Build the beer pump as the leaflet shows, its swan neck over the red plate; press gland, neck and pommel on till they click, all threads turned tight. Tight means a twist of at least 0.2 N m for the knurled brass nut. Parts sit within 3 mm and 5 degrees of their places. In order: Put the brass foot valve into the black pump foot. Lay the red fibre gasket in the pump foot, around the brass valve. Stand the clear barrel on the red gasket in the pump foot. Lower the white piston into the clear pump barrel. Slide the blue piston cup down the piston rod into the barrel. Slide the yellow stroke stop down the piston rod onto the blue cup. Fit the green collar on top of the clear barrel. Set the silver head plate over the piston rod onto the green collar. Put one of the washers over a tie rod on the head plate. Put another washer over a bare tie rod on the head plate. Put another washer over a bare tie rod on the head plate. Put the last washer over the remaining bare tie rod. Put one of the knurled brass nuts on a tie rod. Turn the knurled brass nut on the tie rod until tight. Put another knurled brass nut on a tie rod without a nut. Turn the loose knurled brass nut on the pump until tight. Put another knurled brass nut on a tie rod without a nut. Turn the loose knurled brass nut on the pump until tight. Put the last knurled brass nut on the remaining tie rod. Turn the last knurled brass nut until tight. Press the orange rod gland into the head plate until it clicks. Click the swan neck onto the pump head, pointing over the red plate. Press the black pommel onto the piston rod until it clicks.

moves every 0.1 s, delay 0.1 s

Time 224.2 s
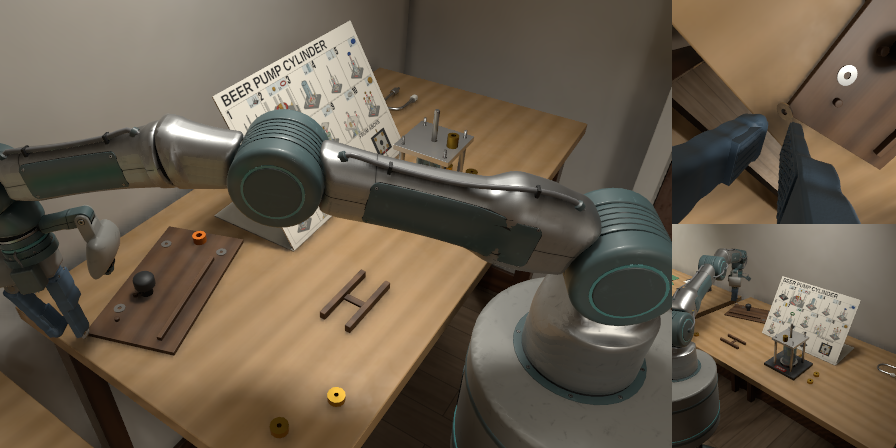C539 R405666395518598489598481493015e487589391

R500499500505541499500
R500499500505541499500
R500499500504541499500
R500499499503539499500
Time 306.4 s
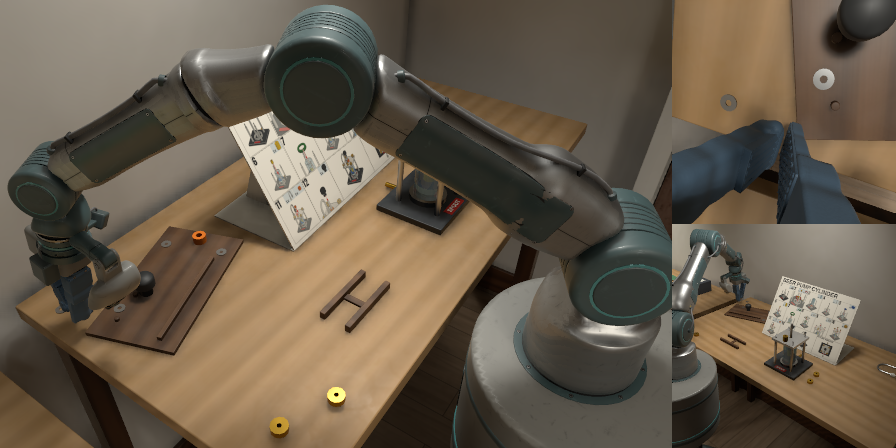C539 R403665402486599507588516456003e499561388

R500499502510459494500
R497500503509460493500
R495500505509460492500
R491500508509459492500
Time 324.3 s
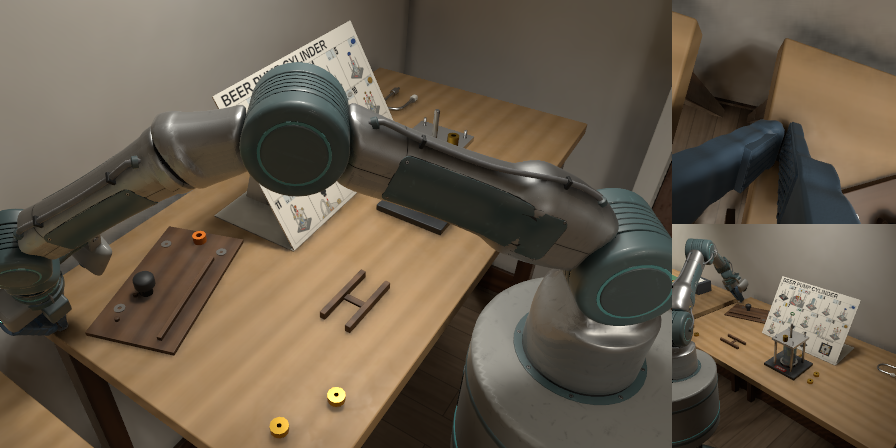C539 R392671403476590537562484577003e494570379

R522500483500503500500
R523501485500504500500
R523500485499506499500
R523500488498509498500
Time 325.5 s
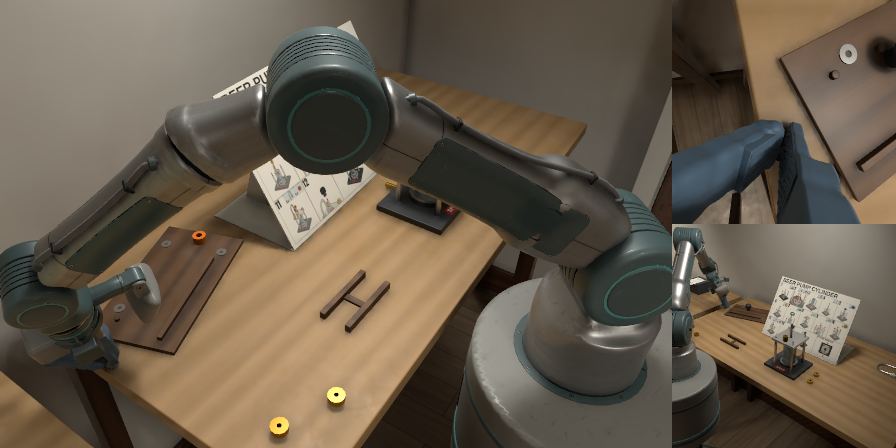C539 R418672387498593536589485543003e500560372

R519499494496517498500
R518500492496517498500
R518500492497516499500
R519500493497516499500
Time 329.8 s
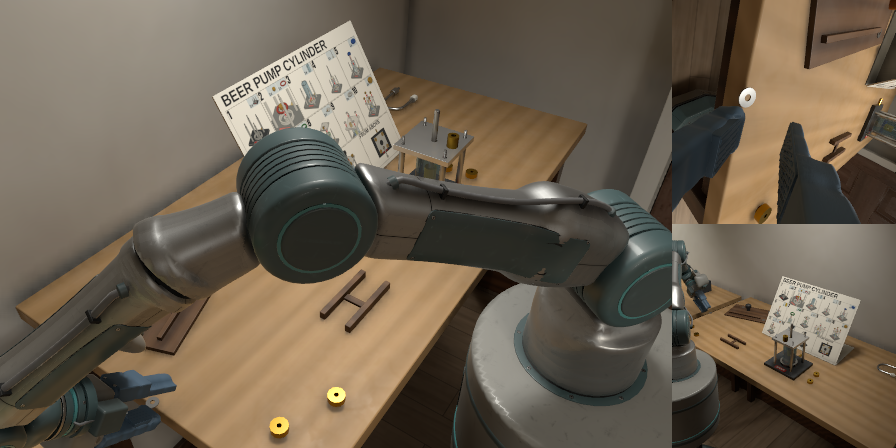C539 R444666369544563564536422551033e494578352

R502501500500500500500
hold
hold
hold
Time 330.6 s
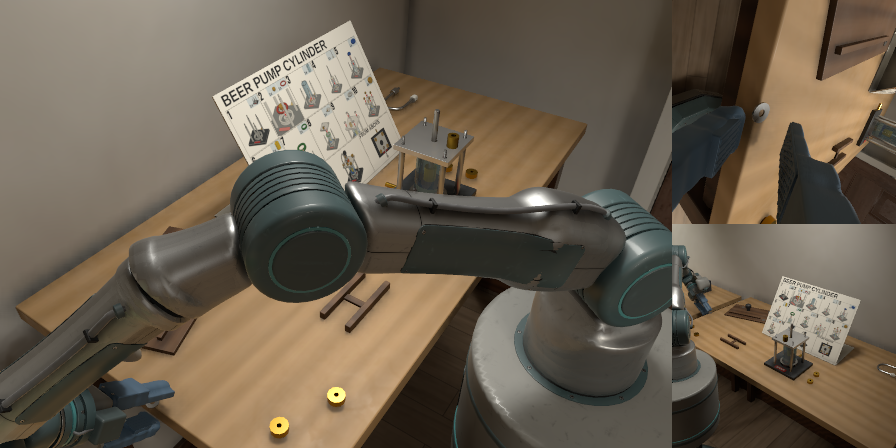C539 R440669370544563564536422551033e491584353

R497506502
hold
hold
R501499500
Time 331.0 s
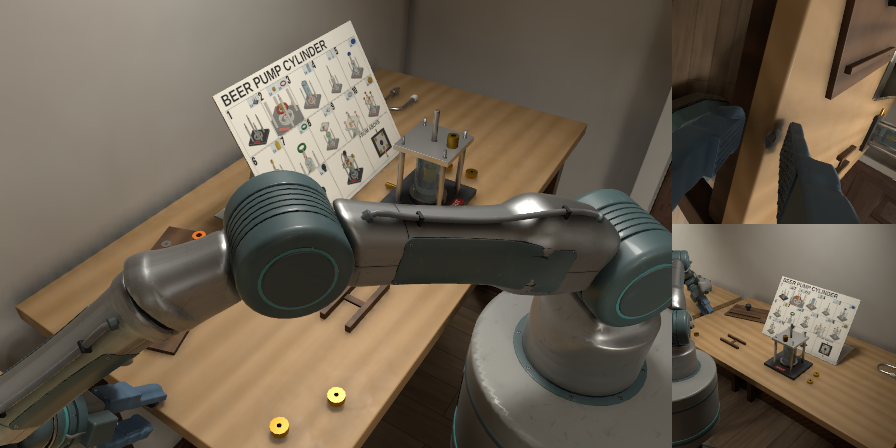C539 R439672371544563564536422551033e491587353

R501501500
R502502500
R502502500
R502502500
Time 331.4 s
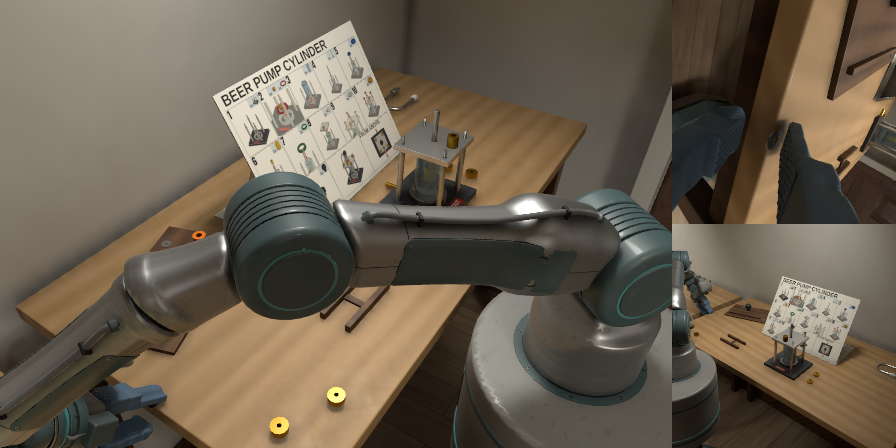C539 R439673371544563564536422551033e490587353

R501502500
R501498500
hold
hold
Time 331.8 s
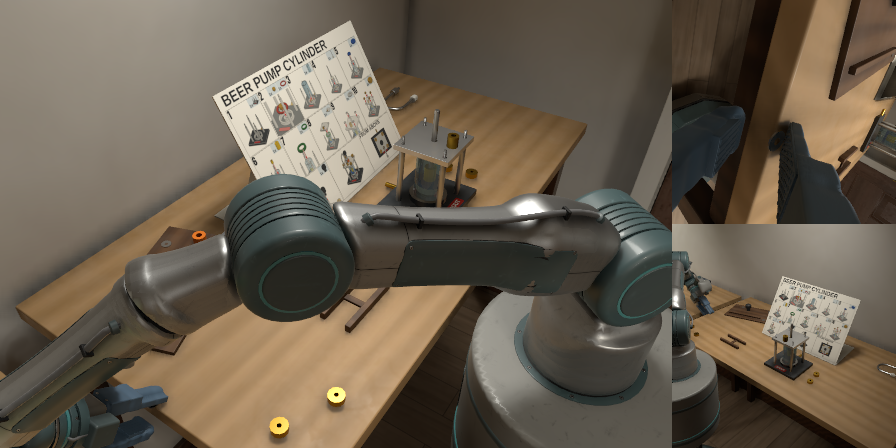C539 R439673371544562564536422551033e490588353

hold
hold
hold
R501499500500500500488
R501500500500500500480
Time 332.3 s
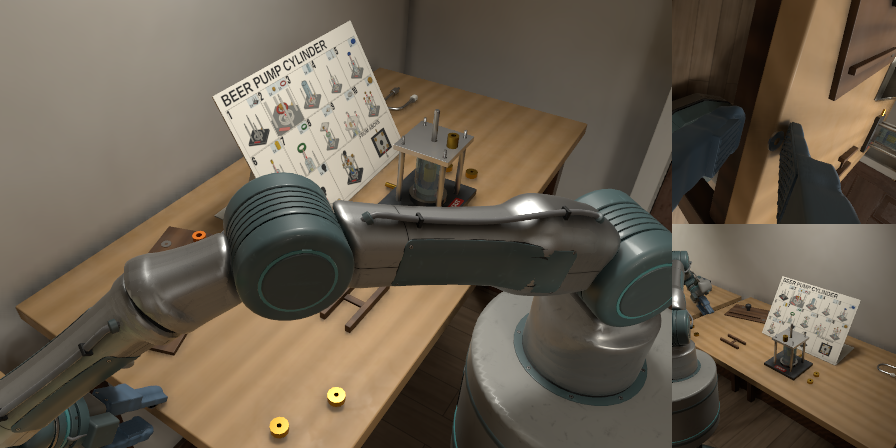C539 R438673371544562564536422551033e490588353

hold
hold
hold
hold
R502500500497500502500
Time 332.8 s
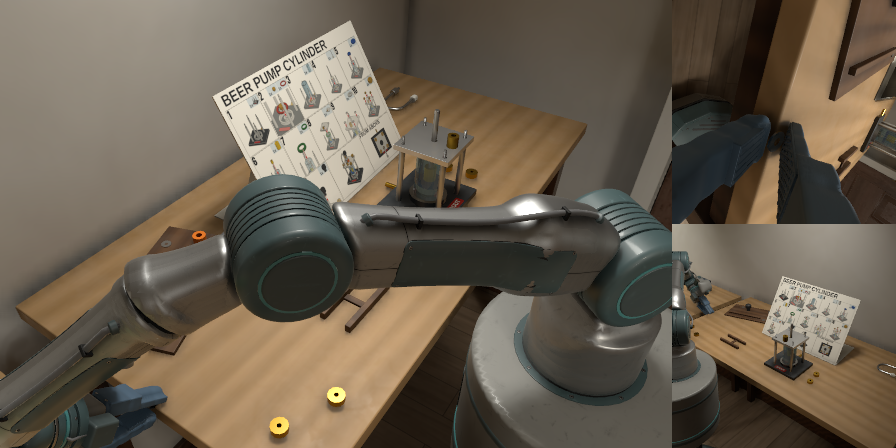C539 R438673371544562564536422551013e490588353

R502500500495500504500
R502500500493500505500
R502500500493500505500
R502500500493500505500
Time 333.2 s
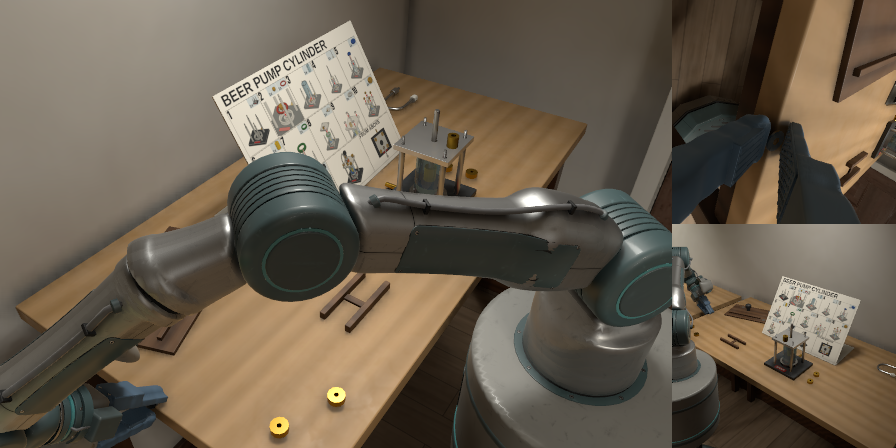C539 R438673371540570559540429558013e492581355

R502499500493500505500
R502500500493500505500
R502499500493500505500
R501499500493500504500
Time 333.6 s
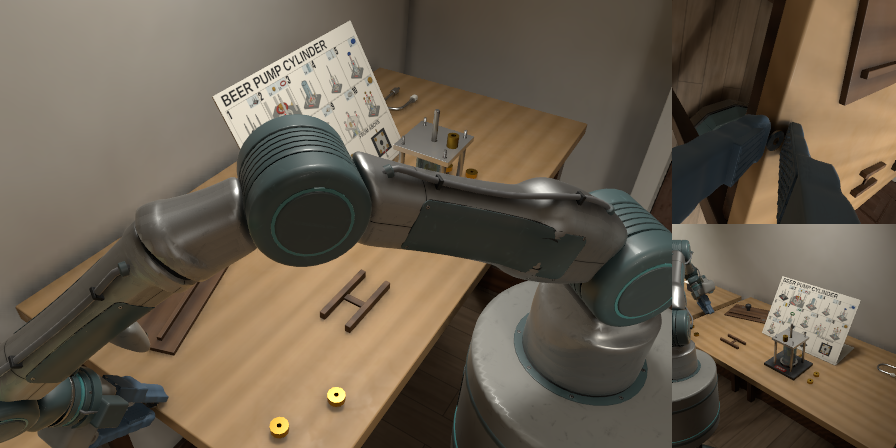C539 R438673371535578552544437564013e494575357

R501499500494500504500
hold
hold
hold
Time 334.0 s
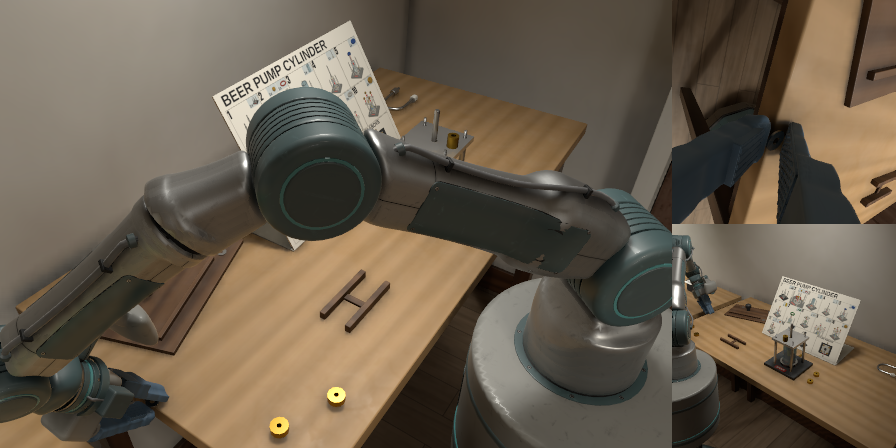C539 R439673371532582547547443568013e496569359

hold
R501499500499500501486
hold
hold
hold
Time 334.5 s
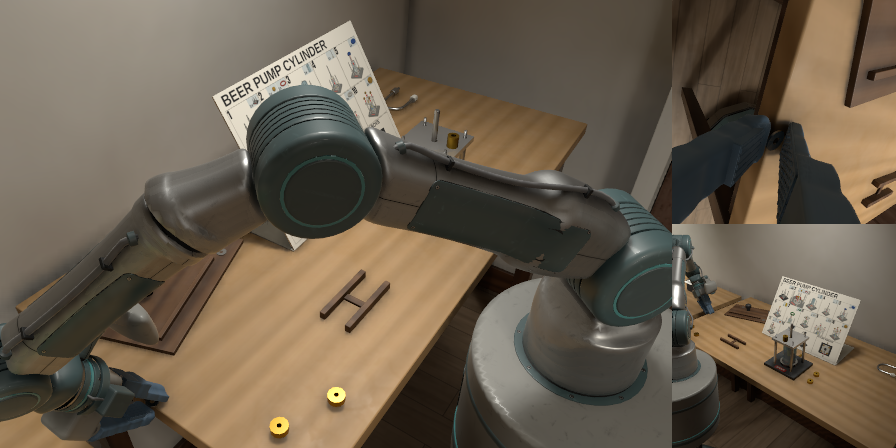C539 R439673371532583546547444568003e496569359

hold
hold
hold
hold
hold
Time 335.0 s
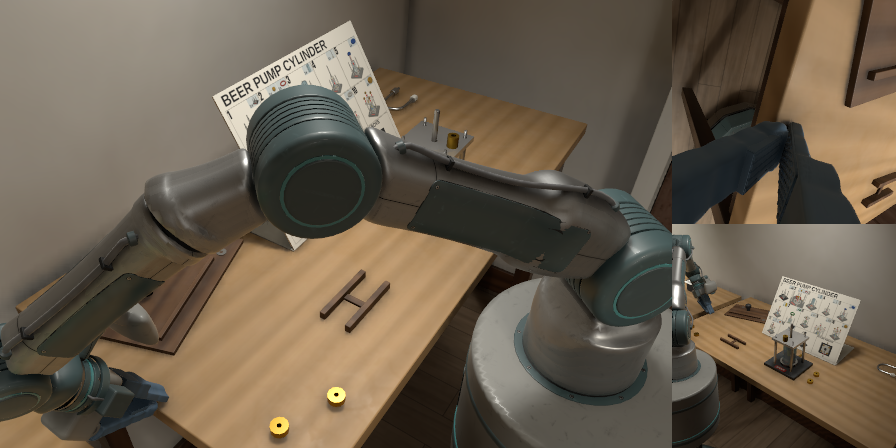C539 R438673371532583546547444568000e496569359

hold
R501489501500501500500
R500479503500503502500
R498477508499509506500
R496483513499516510500
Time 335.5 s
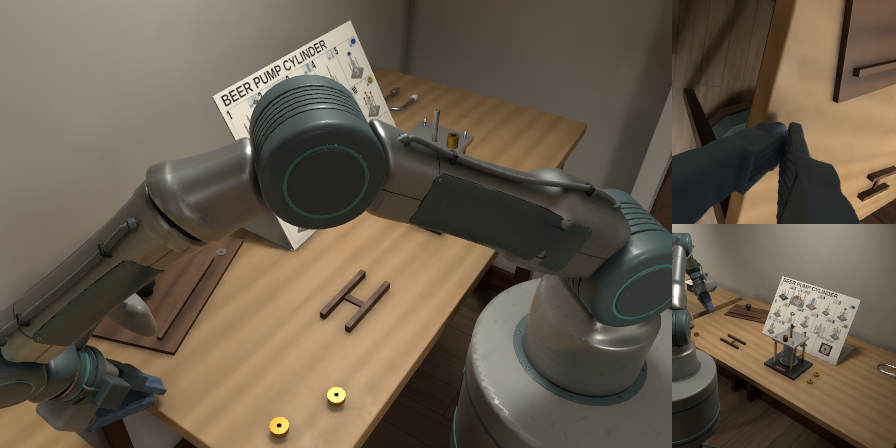C539 R438667372531584544553446566000e498565361

R493491518497524513500
R491495523496530516500
R490497526495534516500
R490496526495535515500
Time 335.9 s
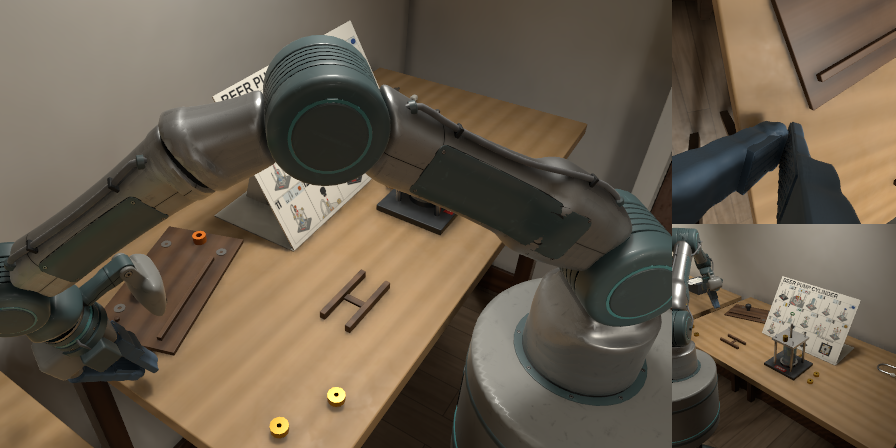C539 R434665381527592527585464539000e500560372

R489497525495536514500
R489497525494537512500
R490498525493536509500
R490499524493534507500
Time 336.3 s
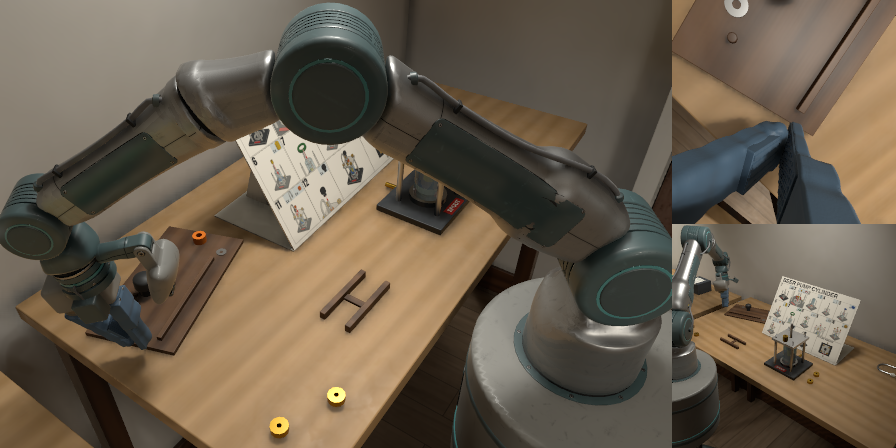C539 R429665392520598506598480492000e501558384

R492501519494529505500
R495501514495521503500
R498500507497511501500
hold
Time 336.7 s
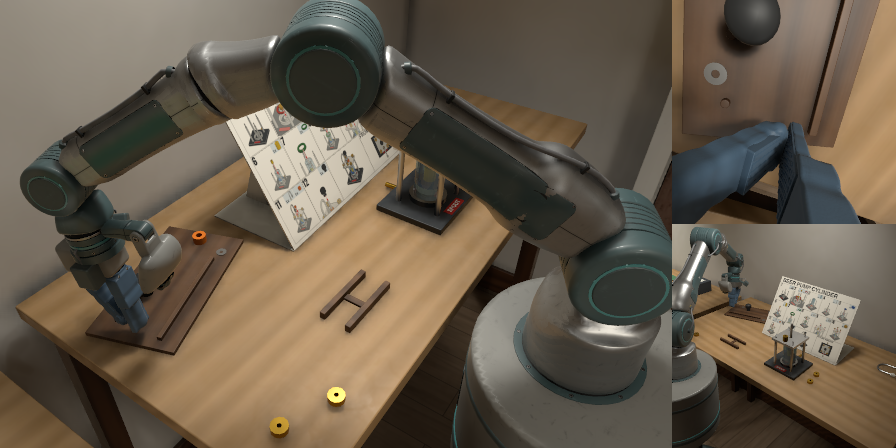C539 R426665398516599493591483462000e500559391

hold
hold
R502505500
R503512499
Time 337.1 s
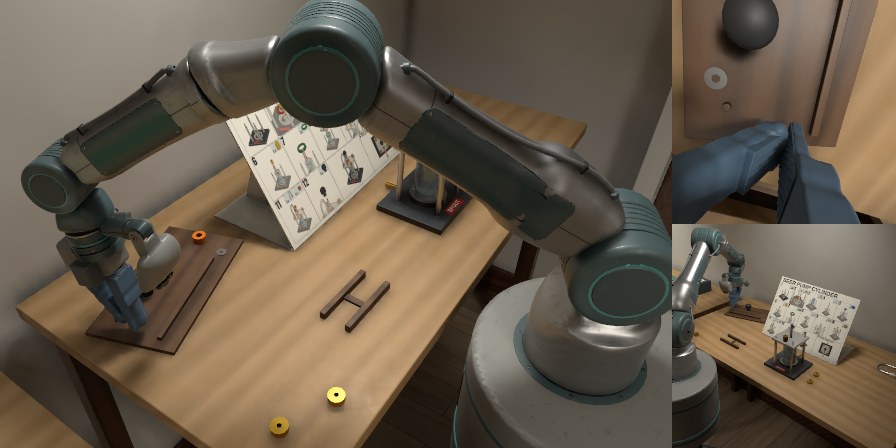C539 R426666398516599493591483462000e500560391

R503513499
R502509499500500501510
R501503500500500501507
hold
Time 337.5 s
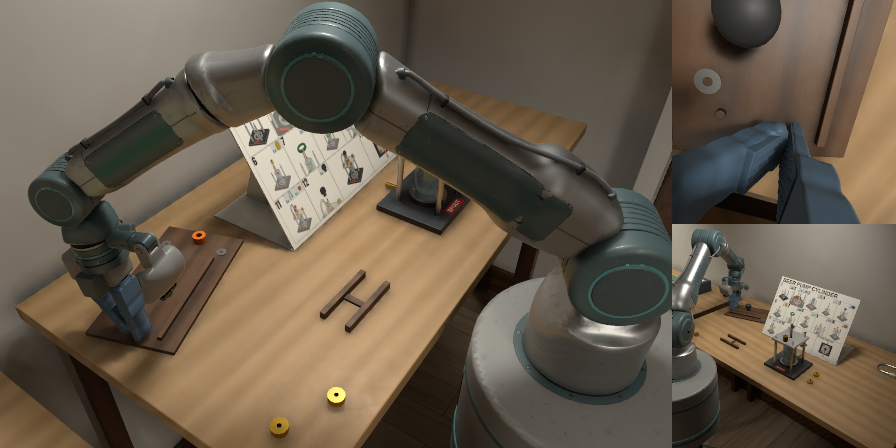C539 R426671398515599493591483462014e499561391

hold
R502499500500500500505
hold
hold
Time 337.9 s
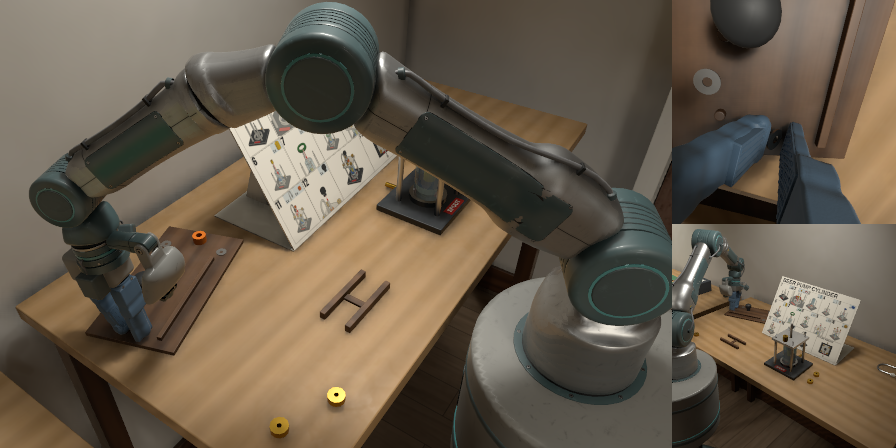C539 R426671398515599493591483462018e499561391

R501498500
hold
R500495500
R500491501
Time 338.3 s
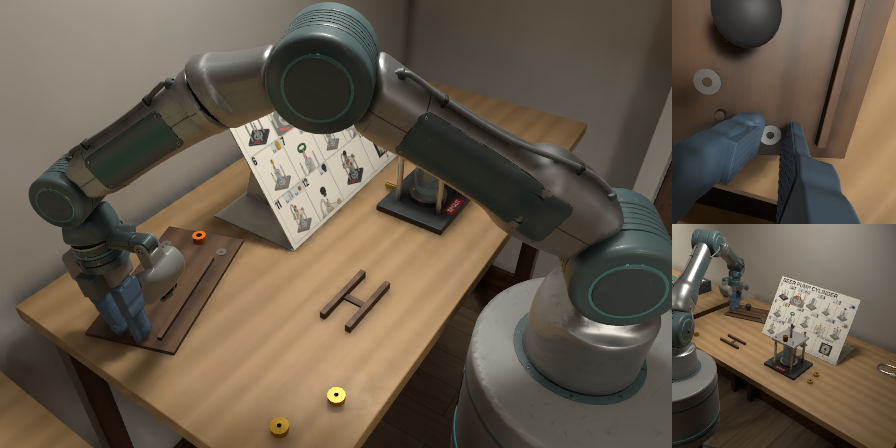C539 R426670398515599493591483462018e499561391

R498490502
R497492502501500500500
R496492500504499499500
R496491497509497497496
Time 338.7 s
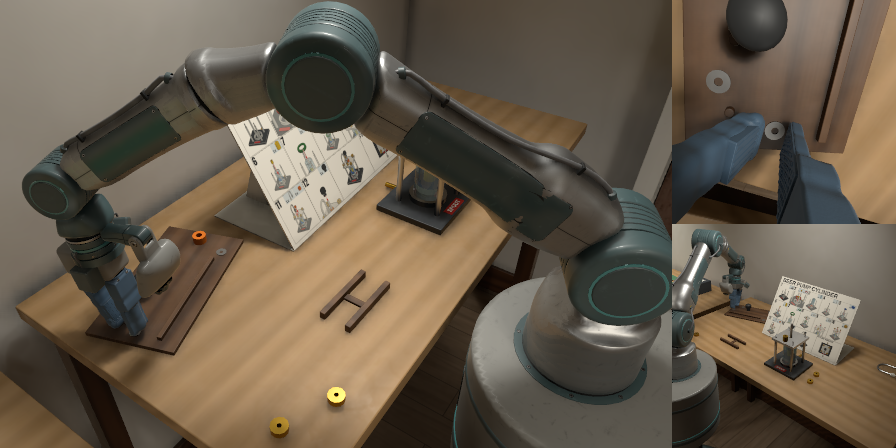C539 R424667398516599496591483462018e499561391

R495493494516493495500
R494496493521491493495
R494498493520492493500
R495498495515495495500
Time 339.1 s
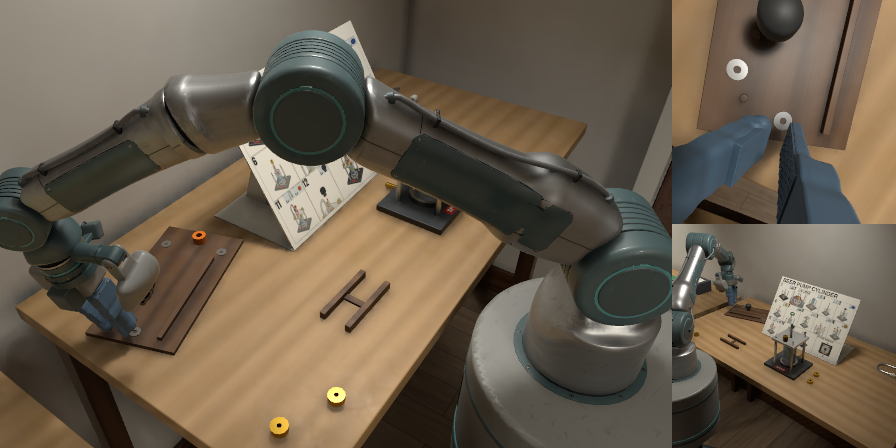C539 R421666396524595522593484468013e495568381

R498498498508497498500
hold
hold
R502498500500500500500
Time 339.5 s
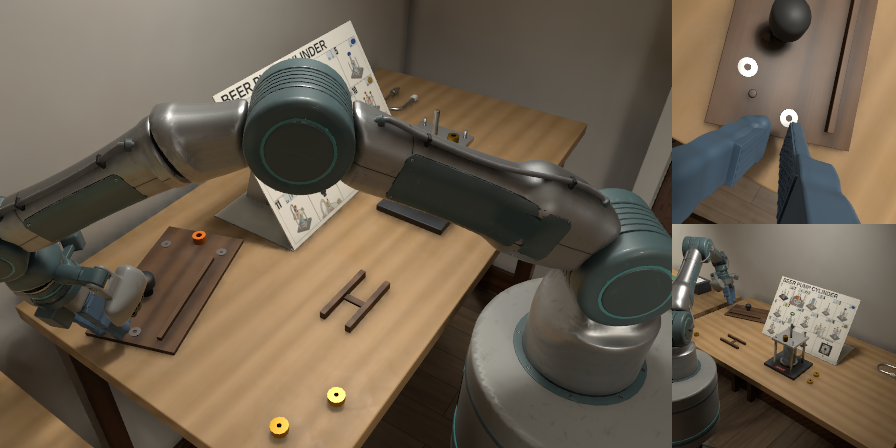C539 R421665395525592530594485469013e493570378

hold
R502499501500500500496
R504501506
R507503512500500500494
R508504516
R508505516
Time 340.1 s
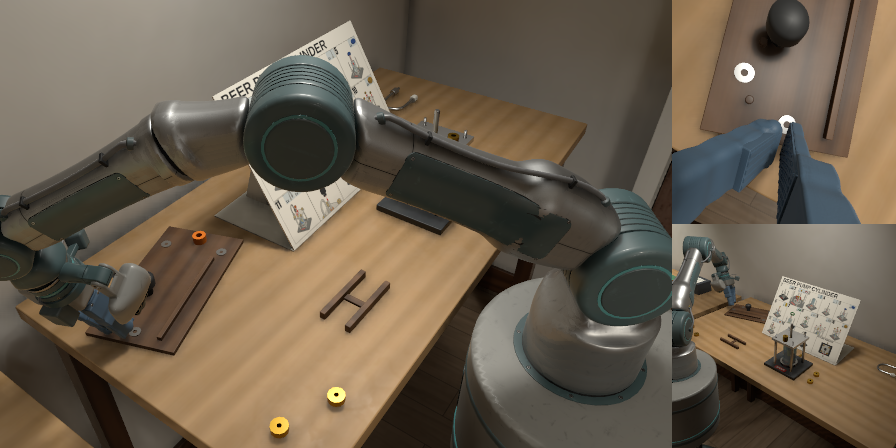C539 R422667398525592530594484469004e494569380

R506506511
R504506505
R502504501
hold
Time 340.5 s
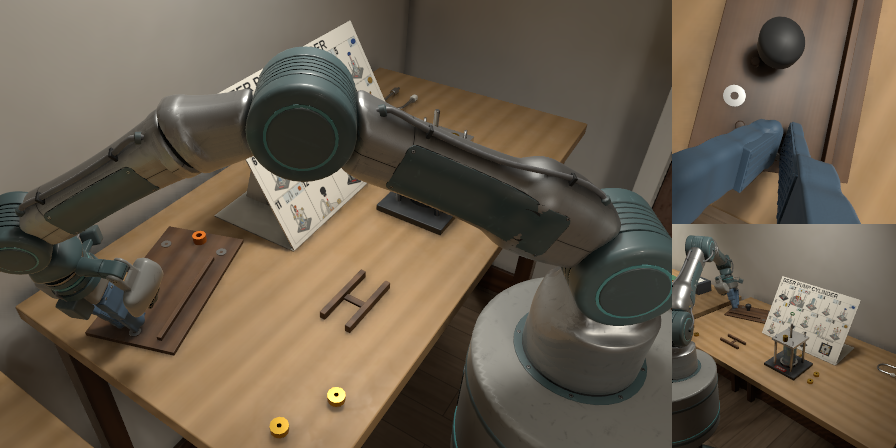C539 R424670402525592530594484469004e494569381

hold
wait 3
R498499500501500500500
R491499501502500499500
R485499501503500499500
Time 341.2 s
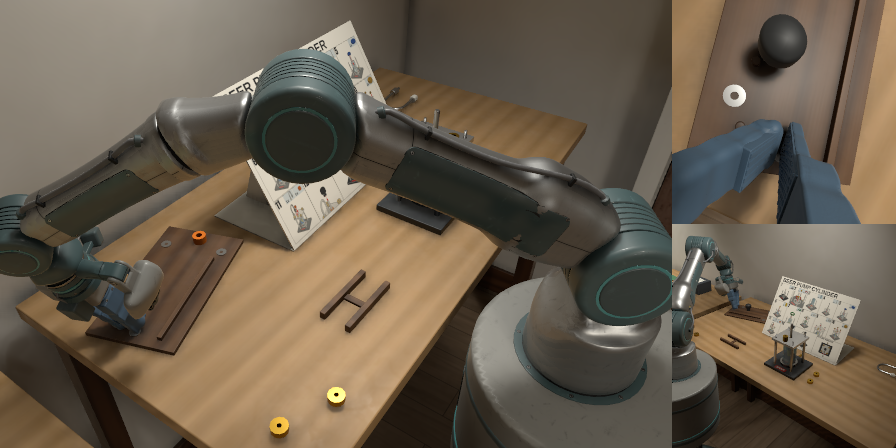C539 R423670402525592530594485469004e493570381

R482499501504500499500
R482500502
R483500504
R486500505497500501500
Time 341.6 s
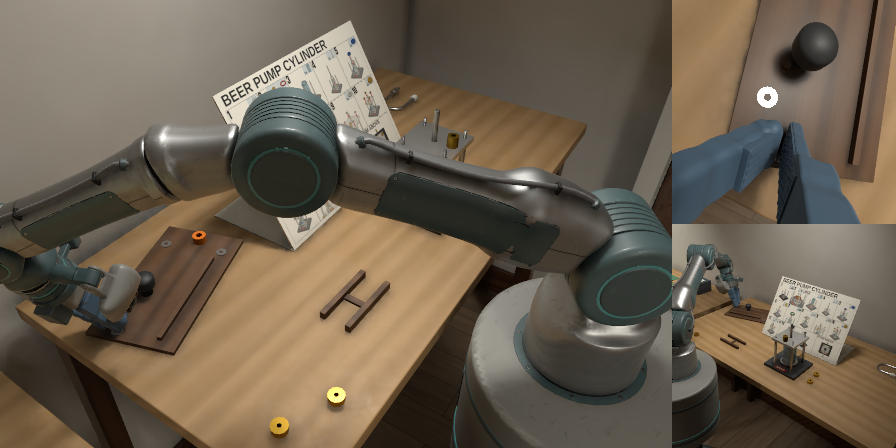C539 R415670403527590534593484468004e488584381

R489500505493500503500
R492500504489500504500
R493500503487500504500
R494500501488500504500
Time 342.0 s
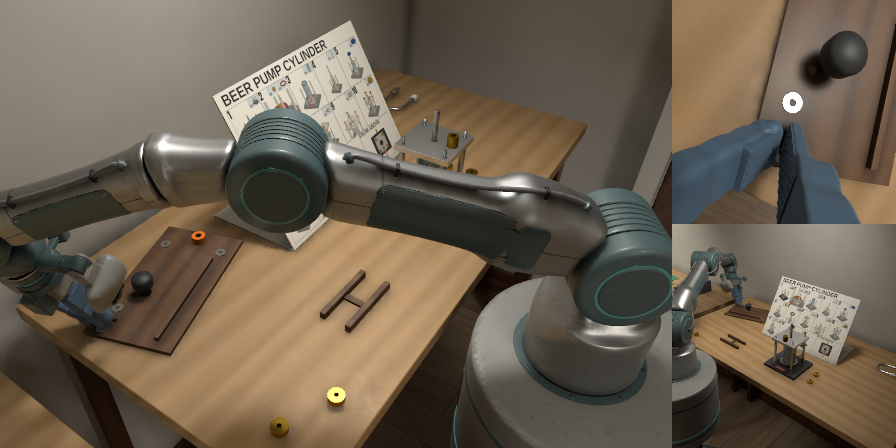C539 R410670404524594523594483470004e487587386

R495500499491500503500
R498500498494500502500
hold
hold
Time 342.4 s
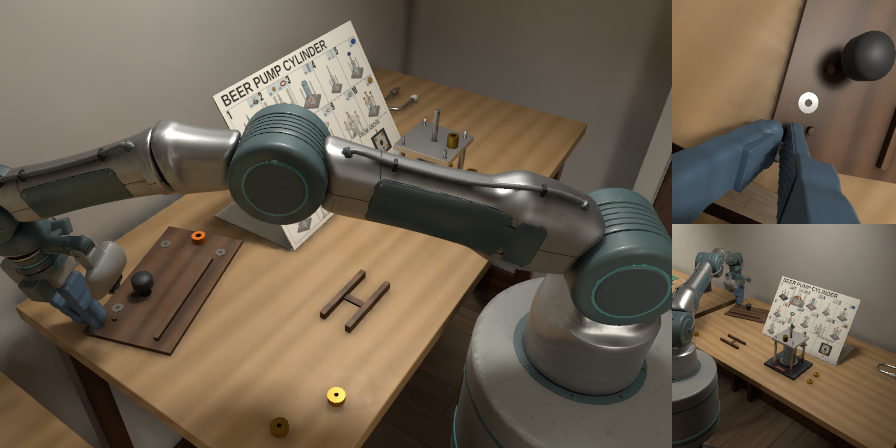C539 R408670404521597512595483472004e487588388

R498498499
R495498498
R493498497
R494498497
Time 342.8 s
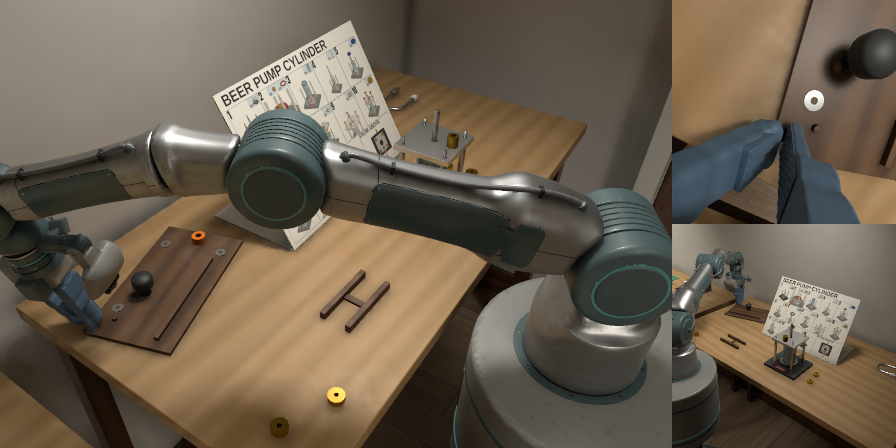C539 R406670403521597512595483472004e486593388

hold
hold
hold
hold
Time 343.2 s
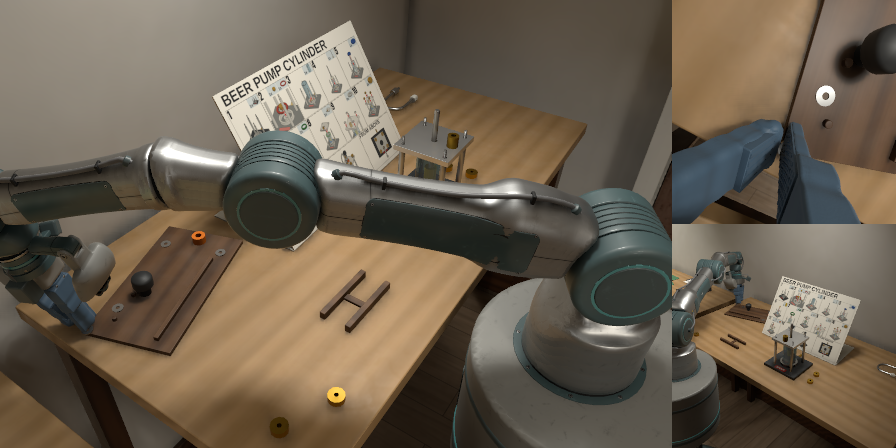C539 R404670403521597512595483472004e485596388

hold
hold
hold
R503499500
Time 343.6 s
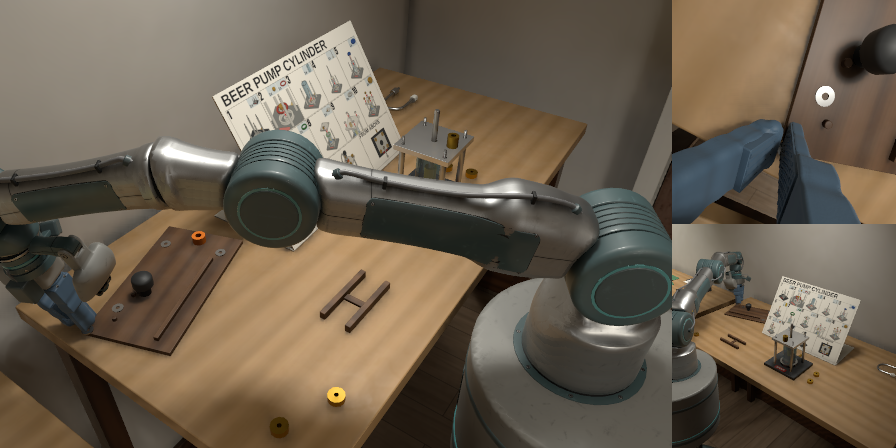C539 R404670403521597512595483472004e485596388

hold
hold
R504497500
R505496500
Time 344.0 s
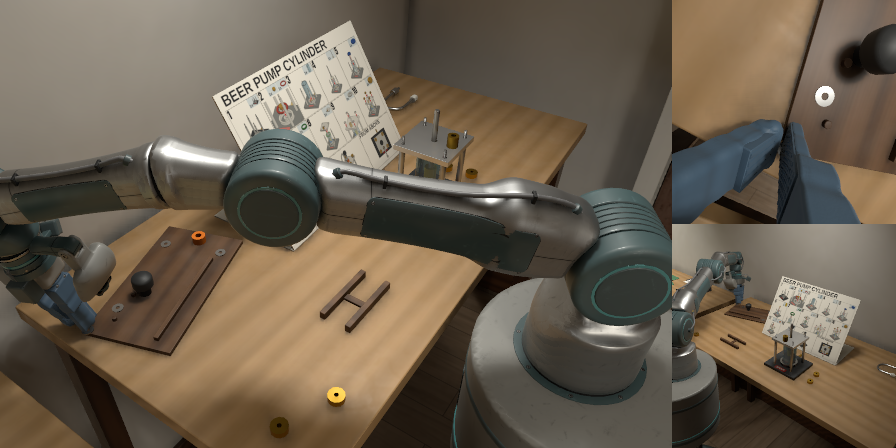C539 R404670403521597512595483472004e485595388

R506497501
R507499501
R505500501
R503501500
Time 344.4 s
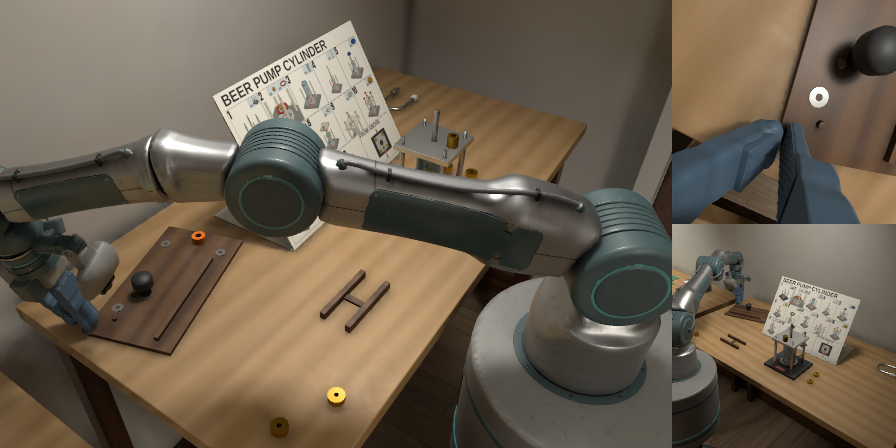C539 R406670403521597512595483472004e486591388

hold
R500499499
R499499499
R499499499
